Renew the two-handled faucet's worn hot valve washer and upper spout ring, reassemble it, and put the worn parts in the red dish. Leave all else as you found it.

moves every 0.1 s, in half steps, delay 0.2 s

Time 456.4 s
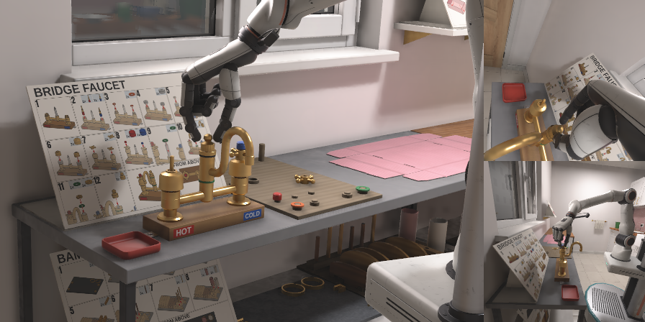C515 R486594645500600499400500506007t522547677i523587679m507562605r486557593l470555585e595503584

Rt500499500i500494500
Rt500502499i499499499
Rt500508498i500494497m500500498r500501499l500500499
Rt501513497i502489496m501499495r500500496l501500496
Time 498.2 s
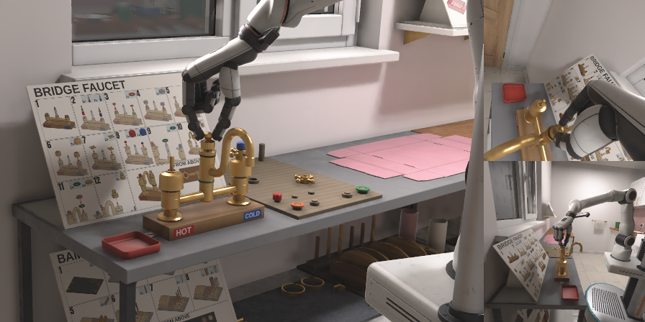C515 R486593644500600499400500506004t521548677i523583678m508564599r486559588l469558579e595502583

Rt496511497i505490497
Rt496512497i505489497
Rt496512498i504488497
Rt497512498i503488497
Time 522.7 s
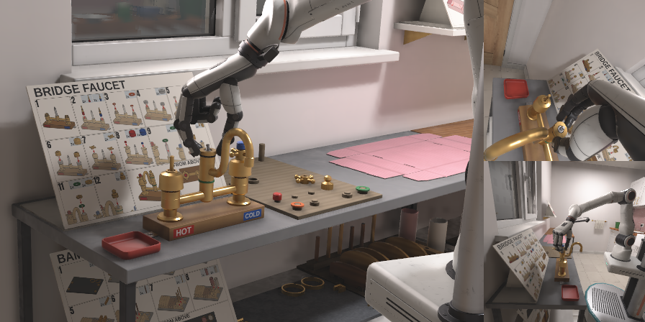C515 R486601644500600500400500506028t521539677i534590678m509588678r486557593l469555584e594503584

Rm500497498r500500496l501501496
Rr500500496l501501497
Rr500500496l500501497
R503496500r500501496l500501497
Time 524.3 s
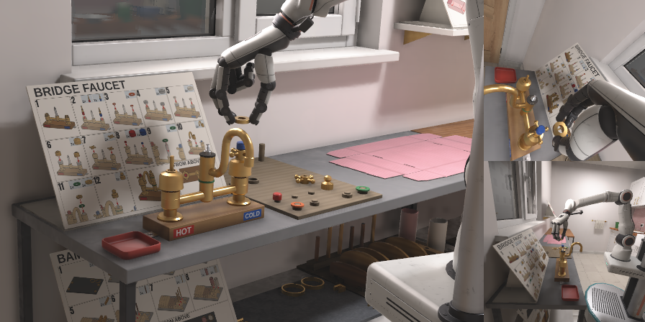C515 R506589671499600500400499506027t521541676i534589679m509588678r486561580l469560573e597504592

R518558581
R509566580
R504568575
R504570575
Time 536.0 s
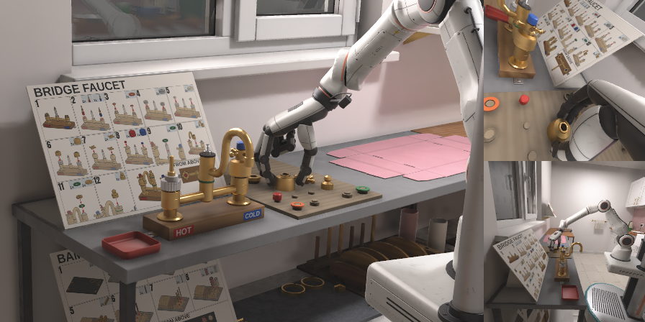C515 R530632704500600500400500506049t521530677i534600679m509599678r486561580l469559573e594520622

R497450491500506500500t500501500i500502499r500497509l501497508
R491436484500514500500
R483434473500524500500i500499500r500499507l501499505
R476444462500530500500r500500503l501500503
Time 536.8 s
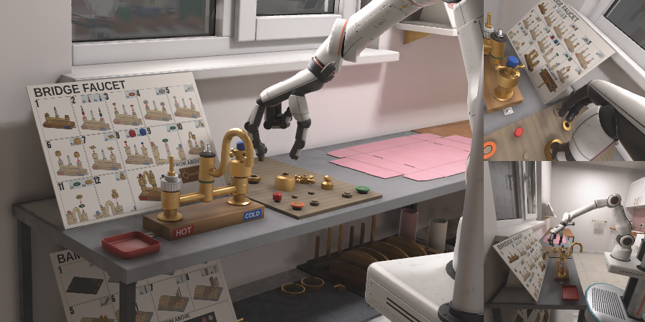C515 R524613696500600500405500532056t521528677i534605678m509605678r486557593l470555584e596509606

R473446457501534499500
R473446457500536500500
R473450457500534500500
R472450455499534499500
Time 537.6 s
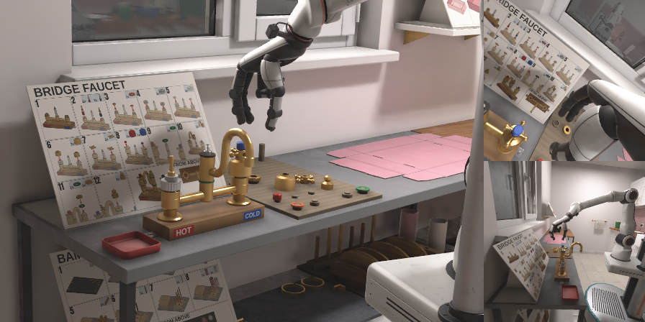C515 R510591676499600500437500577056t521528677i534605678m509605678r486557593l470555585e603501580

R458490446500534500500
R457496445500534500500
R458500446499536499500
R457502448499536499500
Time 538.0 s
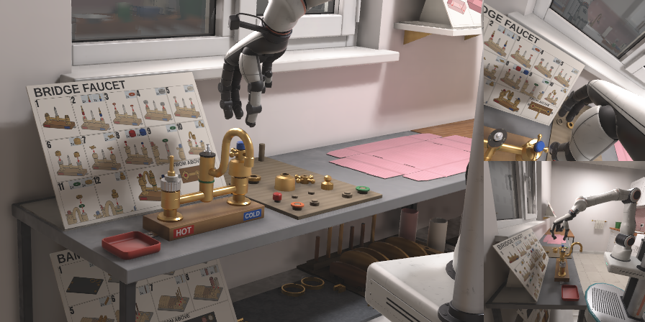C515 R500588665499600500460499592056t521528677i534605678m509605678r486557593l470555585e600501578

R457500445499534499500
R455500443499534499500
R455502443499534499500
R455504443497534497500
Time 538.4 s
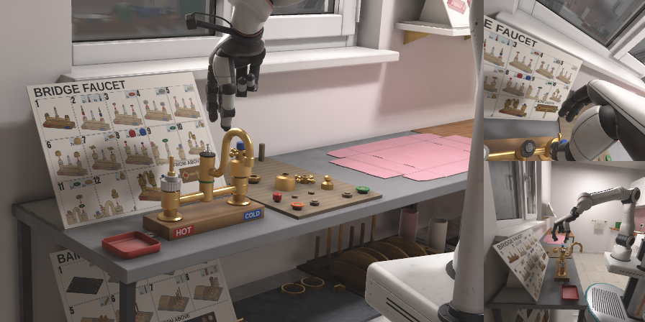C515 R490588654499600501485499599056t521528677i534605678m509605678r486557593l470555585e592502578

R458502446497534497500
R458502446497536500500
R458502443497536500500
R457504442497534497500
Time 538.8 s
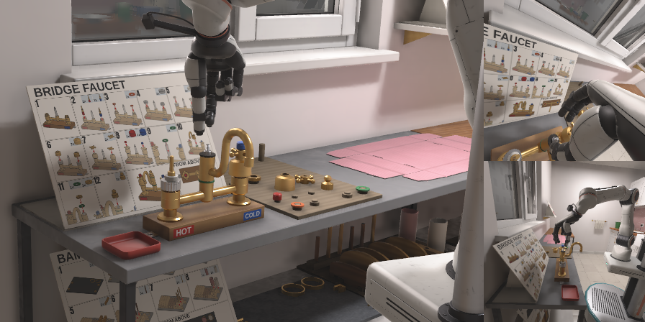C515 R480588642499600501512499599056t521528677i534605678m509605678r486557593l470555585e579507578

R458516446497532497500
R462532451496530498500
R478564468497520500500
R492590486
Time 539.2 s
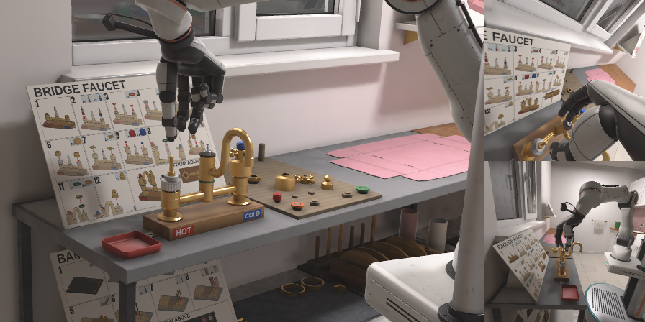C515 R470591631500600501536499593056t521528677i534605678m509605678r486557593l470555585e564515578

R501594499
R503576500497500500500
R504554499
R504534499
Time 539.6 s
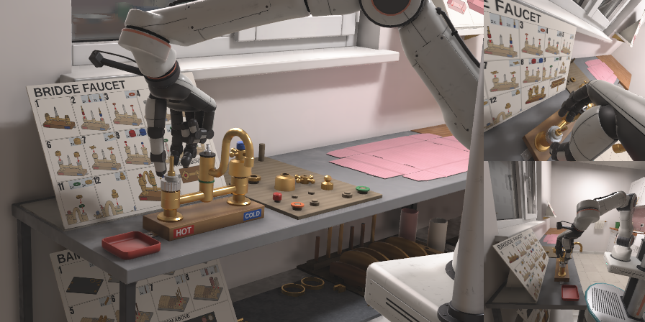C515 R469607630500600501540499592056t521528677i534605678m509605678r486557593l470555585e560518578

R503514500
hold
hold
hold
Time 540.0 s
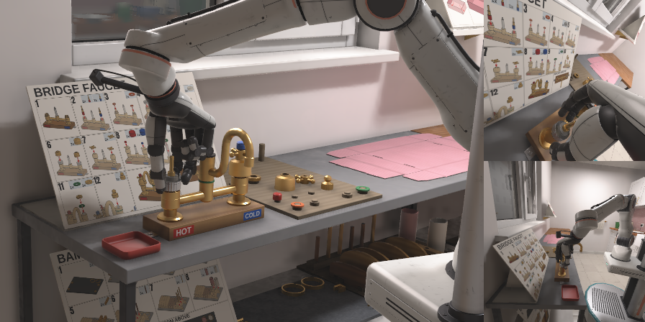C515 R469614629500600500540500592056t521528677i534605678m509605678r486557593l470555585e558520578

R506498497t500505500i500495500m500495500
R509500497
Rt500505500i500495500m500495500
R504498499t500504500i500495500m500495500
Rt500504500i500495500m500495500
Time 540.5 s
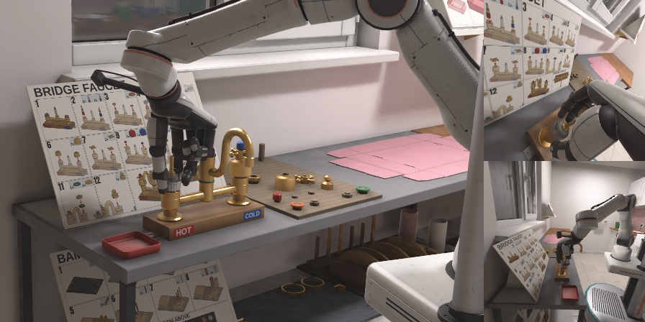C515 R470614629500600500540500592046t521533677i534600678m509600678r486557593l470555585e558519578

Rt500504500i500495500m500495500
Rt500505500i500495500m500495500
Rt500500499i500495500m500495500
Rt500499500i500495500m500495500
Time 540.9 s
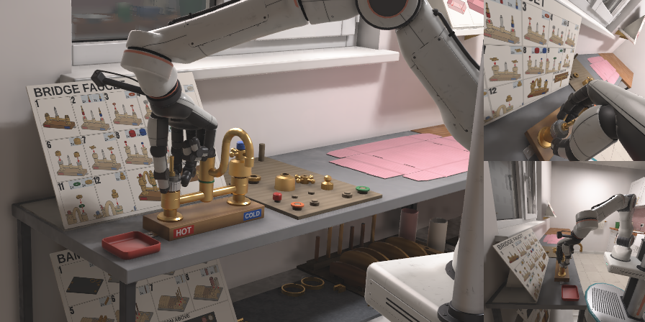C515 R470614629500600500540500592036t521537677i534593678m509593678r486557593l470555585e558519578

Ri500500499m500495500
Ri500501500m500495500
Rt500505499i500497499m500499499
Rt501511498i499493499m500497498r500500497l500500497
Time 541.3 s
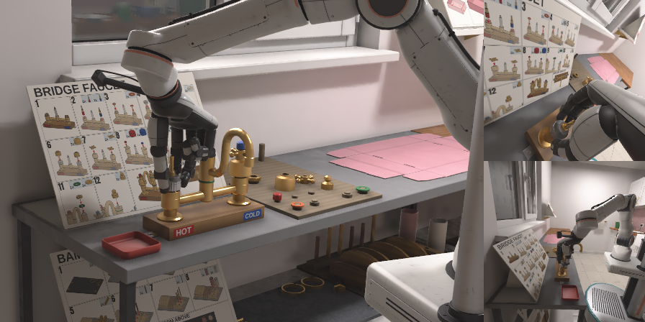C515 R470614629500600500540500592034t521535677i534591678m509589678r486557593l470555585e558519578

Rt501511498m500496498r500500496l501500496
Rt501512498i499494499m500495498r500500496l501501496
Rt501513497i499493498m500494498r500500496l501501496
Rt501514497i499492498r500500496
Rr500501496l500501497
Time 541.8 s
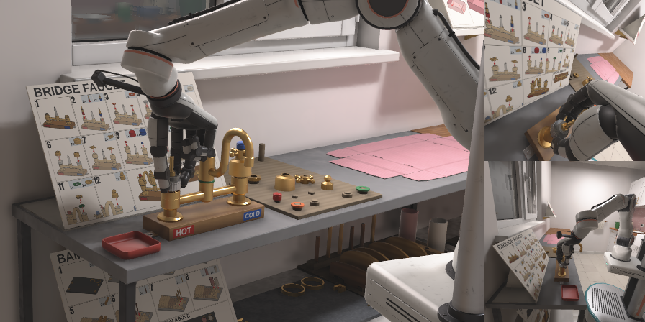C515 R470614629500600500540500592031t521537677i534590678m509588678r486557589l470556580e558519578

Rr500501496l500501497
Rr499501496l500501497
hold
Rr499501497l500501497
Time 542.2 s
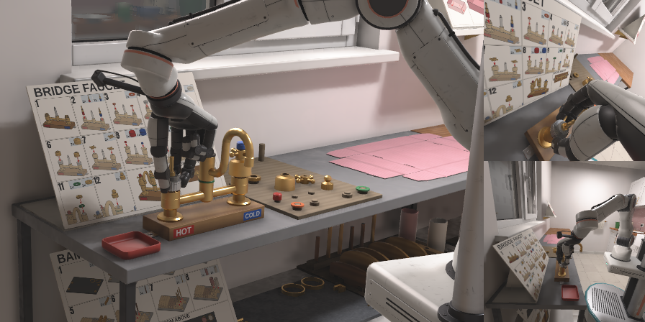C515 R470614629500600500540500592031t521538677i534590678m509588678r486558584l470558576e558519578

hold
R501498499500496500500
R501498499500484500500r500502499l500501499
R501498499500470500500
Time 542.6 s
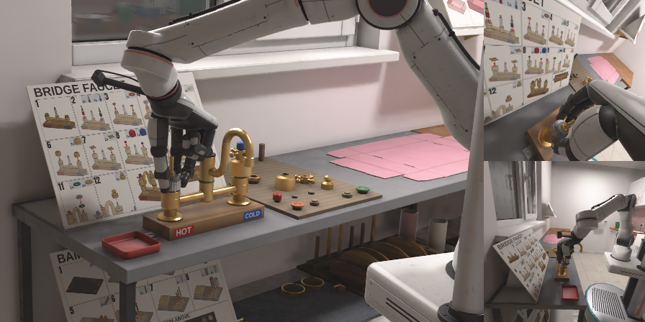C515 R470614629500600500539500592031t521538677i534590678m509588678r486559580l469559573e559519578

R500498500499454501500r500502499
R501496501499440501500t501514496i498491497m500493497
R503496500500434503500t502517496i498490497m500492497
R501496499500434503500t502519495m499491496
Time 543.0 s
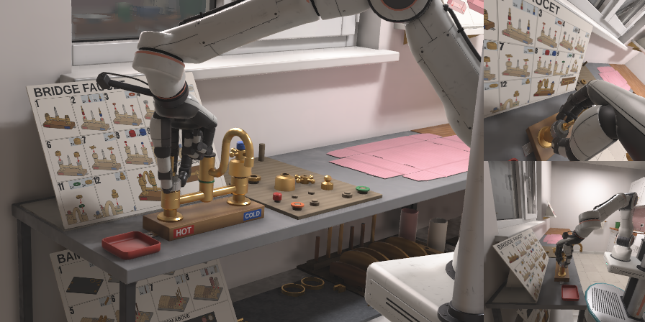C515 R470614629501600499513501599031t521538677i534590678m509588678r486561579l469560572e567513577

R501496499500436503500t502520495i499489497
R501496499500436503500
R501496499500436503500
R501496499500438503500
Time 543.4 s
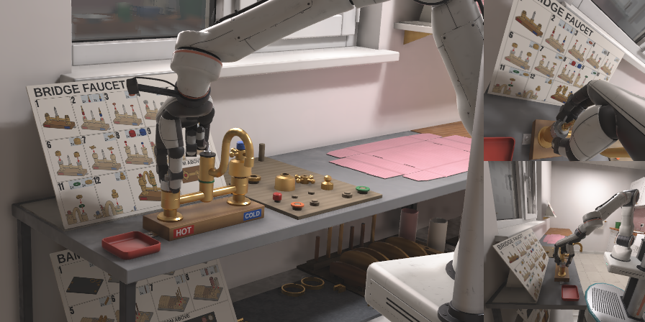C515 R470614629501600500464501593030t521538676i534590678m508588677r486561579l469560572e579507577

R501496499500444503500
R501496499499454501500
R504496499499458501500
R504496499497460503500
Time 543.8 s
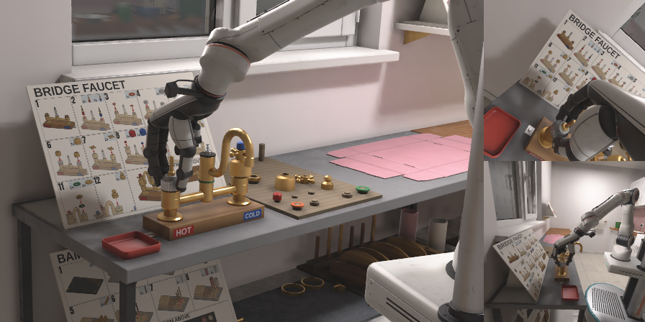C515 R470614629501600501427500569030t520538676i534590678m508588678r486561579l469560572e584505579

R504496499497464503500
R503496497499466501500
R503496497499466501500
R503496497497466500500
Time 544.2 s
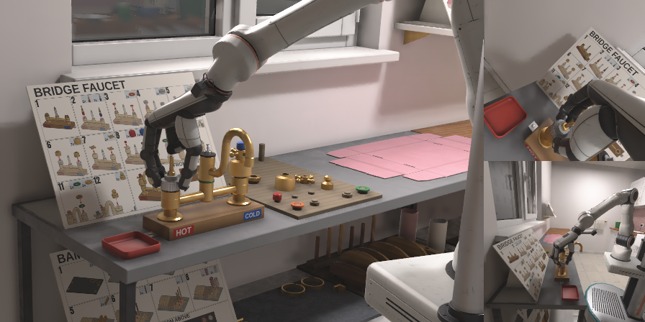C515 R469614630500600500412500548030t521539676i534590678m508588678r486561579l469560572e586505580

R501496499497464500500
R501496499497464500500
R503496497499460501500
R503496497499454501500
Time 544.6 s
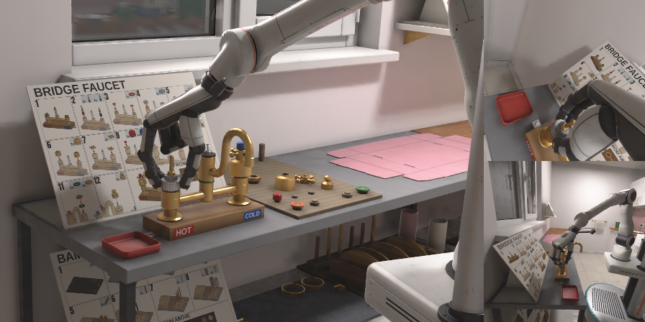C515 R469614630501600501403500523030t521539676i534590678m508588677r486561579l469560572e585505583

R503494497496448501500
R504494499496442501500t503518495i497488496
R504494499497438500500
R504494499497434500500
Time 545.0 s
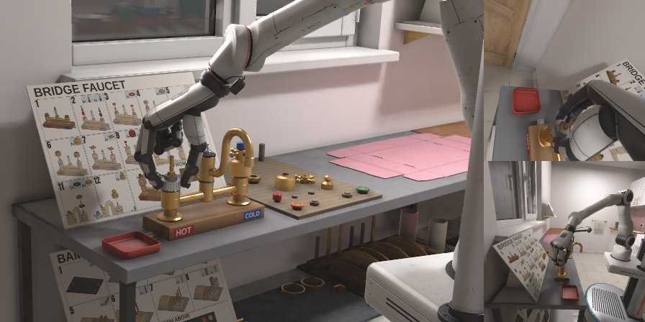C515 R469614630500600501401500490030t521539676i534590678m508588678r486561579l469560572e582507588

R504494499497434500500
R504494499497434500500
R504494499497434497500
R506494500497436497500
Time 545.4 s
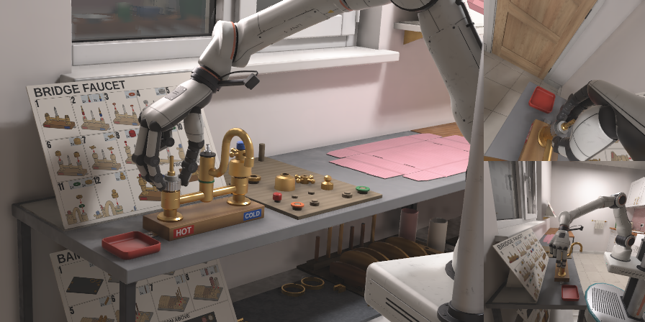C515 R469614630499600501417500445030t522539676i533591678m508588678r486561579l469560572e574514596

R506496500497436497500
R506496500497436497500
R506494500500436497500
R506496500500448497500
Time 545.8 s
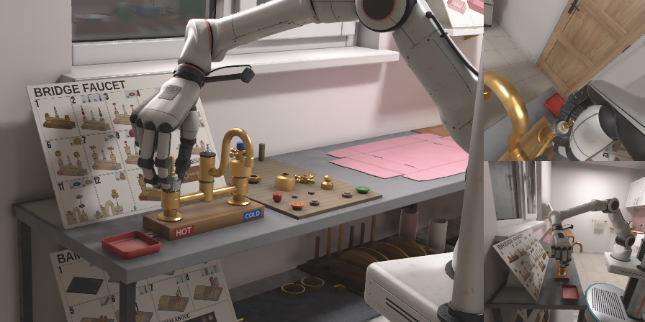C515 R469614629499600501453500412030t522539676i533592678m508588678r486561579l469560572e563524603

R506496500499462496500
R507496502499480496500
R507496502500494497500
hold
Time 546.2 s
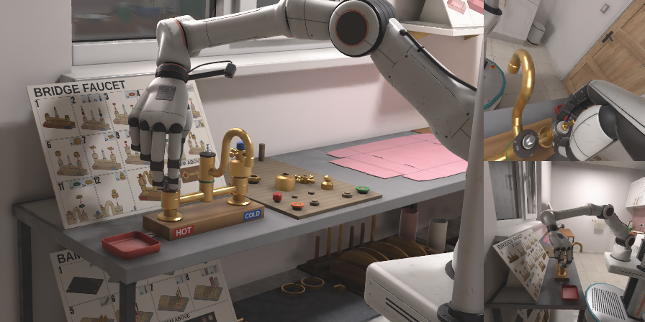C515 R469614629498600500491500400030t521539676i533591678m508589678r486561579l469560572e553535607

R507494502500500497500
hold
hold
R503498500500500500500
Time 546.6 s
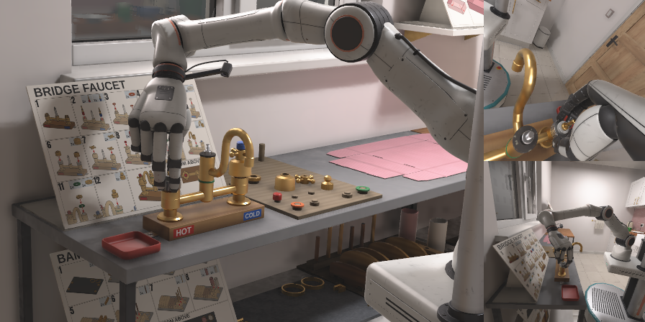C515 R469614629499600500494500400030t521539676i533591678m508589678r486561579l469560572e552537607

hold
R504496499
hold
R501498499500500500500
hold
Rt501517496i498487496
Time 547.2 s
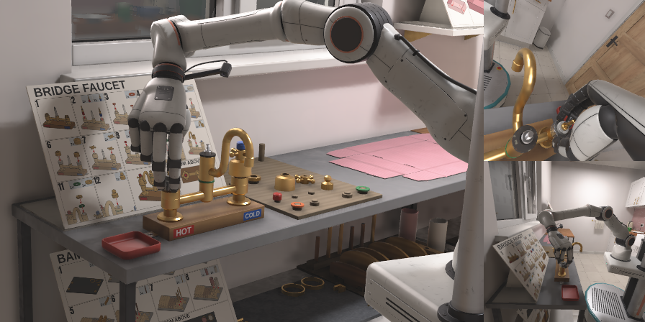C515 R469614629499600499494499400030t521539676i533591678m508588678r486561579l469560572e552537607

hold
Rm500492497
R504496502t501508499i499494499m500496499
R507494502501502499500t501500500i500501500m500501500
R508494503501512499500t500499500i500501500
R507494502500524500500t500498500i500501500m500501500
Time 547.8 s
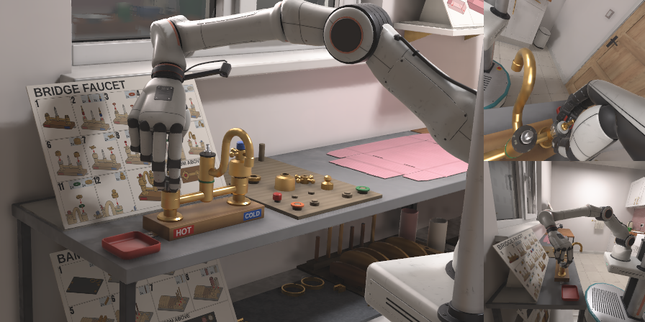C515 R469614629499600499494499400031t521538677i534592678m508589678r486561579l469560572e552537607

R507494502500540500500t500498500i500501500m500501500
R506494500500556500500t500497500i500503500m500502499
R506496500500564500500i500504500m500502499r501500500l499500500
R506496500500566503500t500499500m500501499
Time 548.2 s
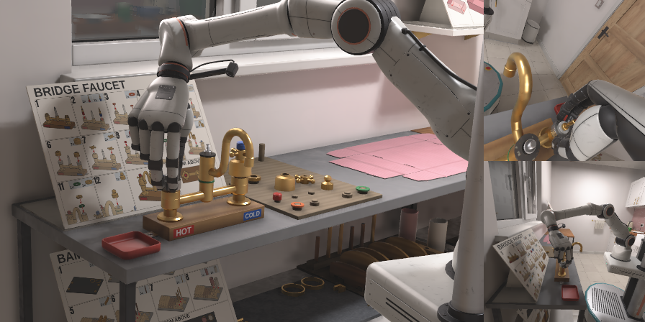C515 R469614629501600500477500403035t521537677i534594678m508592679r486561579l469560572e556532606

R503496500500566503500i500501500m500500499
R504494502500566503500m500499499r499500500l501500500
R506496500503566503500
R504496499503566503500m500499500
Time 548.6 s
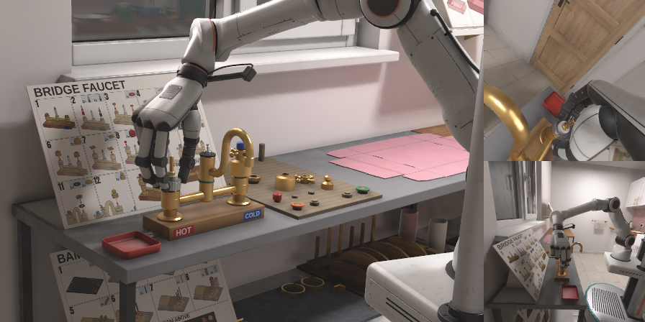C515 R470614629502600499434501425040t521535676i534597678m508595678r487561579l467560572e567520601

R504496499503566503500
R504496499501566501500
R504496499501562501500
R504498499503558503500
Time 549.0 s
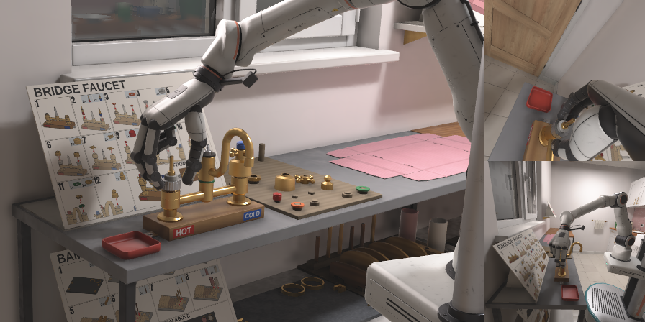C515 R470614630501600499404501471040t521535676i534597678m508594677r486561579l468560572e580509591

R504498499501552501500m500499500
R503496497503544500500
R503496497503538500500
R503498497503536500500
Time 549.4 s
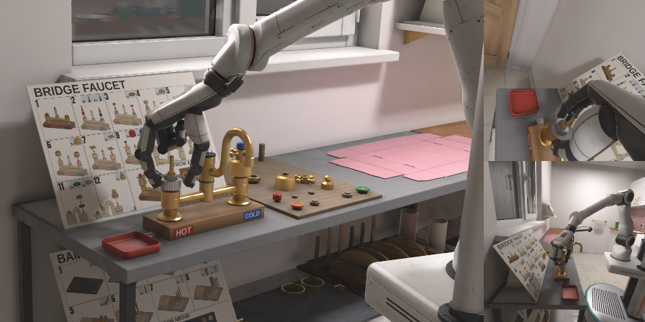C515 R470614630501600498401501512040t521535676i534597678m508594677r486561579l468560572e585505584

R503498497503536500500i500499499
R501498499503536500500
R501498499501534499500i499499499
R504498499501534499500
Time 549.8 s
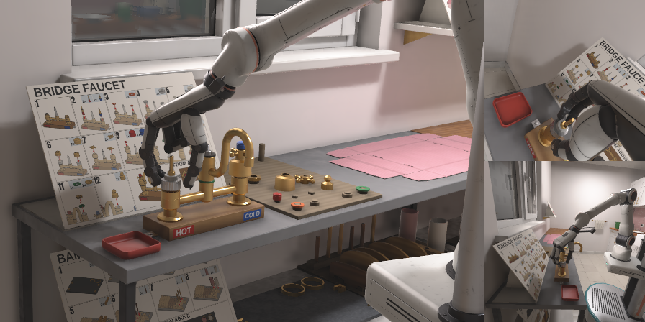C515 R470613630500600499408500539040t521535676i534597678m508594677r486561579l468560572e587504581

R503498500501536499500i500501500m500502500r500499502l501499502
R501500499501540499500
R503500500501542499500i500501501
R504498499501548499500m500502501r500498504l501498503
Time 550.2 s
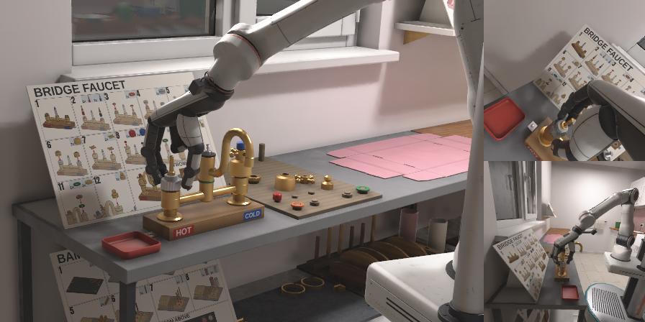C515 R470613629500600499422501562040t521535676i533597677m508595677r486560581l468559573e586504579

R501498499503558500500m501502500r500496505l501497504
R501498499503564500500m501502500r500498508l500499503
R501500499503566497500r500500506l501498504
R503500500502566496500r500501505l502498504
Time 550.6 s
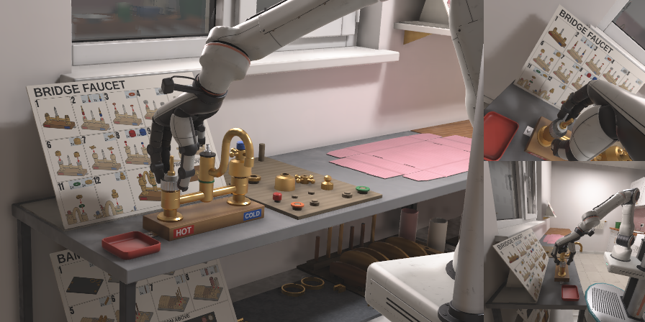C515 R471613629499600499446501584042t521535676i533598678m508597678r486557585l469556576e583505577

R501500499500564497500r500500503l501498504
R503500497500564497500r500500503
R503502497500566497500l500501502
R503502497500560497500
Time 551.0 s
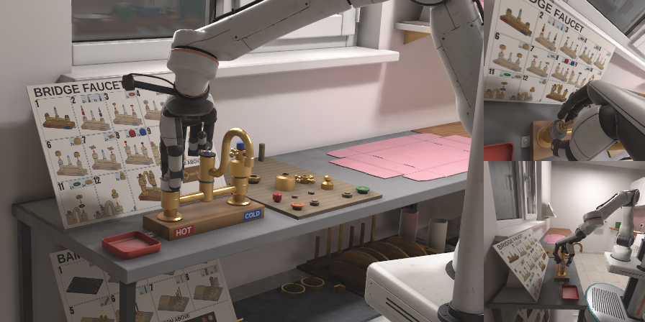C515 R470613629499600500492500600042t521535676i533598678m509598678r486557592l470554581e573510577

R503502497500546497500t501500500l500501502
R503500500499528499500
R503500500499512499500
hold
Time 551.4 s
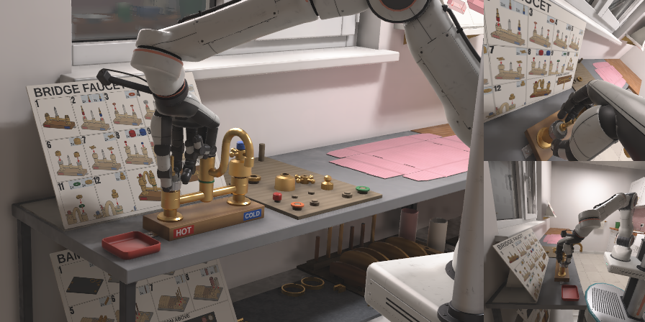C515 R470613629499600500537500593042t521535677i533598678m509598678r486557594l470555584e560518578

hold
Ri501498499
Rt500505500i501494500m500496500
Ri500495500
